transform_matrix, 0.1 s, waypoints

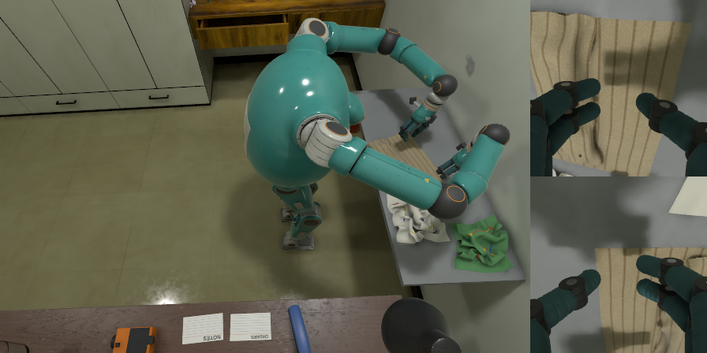R 505 -169 907, -5 12 -99, -94 -34 0, 30, tips 0 -24 145, 12 23 146, -12 23 146. L 417 9 903, -15 -7 -99, 92 34 -17, 30, tips 0 24 145, 12 -23 147, -12 -24 146. Base. Camera -124 -741 1840, -3 53 -85, 100 -2 -5
right matrix: 0.341 -0.939 -0.047 0.505 -0.932 -0.344 0.115 -0.169 -0.124 0.005 -0.992 0.907; gripper: 0.030; thumb: 0.000 -0.024 0.145; index: 0.012 0.023 0.146; middle: -0.012 0.023 0.146
left matrix: -0.351 0.924 -0.151 0.417 0.936 0.344 -0.074 0.009 -0.016 -0.167 -0.986 0.903; gripper: 0.030; thumb: 0.000 0.024 0.145; index: 0.012 -0.023 0.147; middle: -0.012 -0.024 0.146
base: 0.000 0.000 0.000

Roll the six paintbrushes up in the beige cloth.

right matrix: 0.342 -0.939 -0.035 0.509 -0.936 -0.344 0.081 -0.159 -0.088 0.005 -0.996 0.901; thumb: 0.000 -0.025 0.145; middle: -0.012 0.024 0.146
left matrix: -0.351 0.931 -0.099 0.425 0.936 0.347 -0.056 0.024 -0.018 -0.112 -0.994 0.899; gripper: 0.031; thumb: 0.000 0.024 0.146; index: 0.012 -0.024 0.147
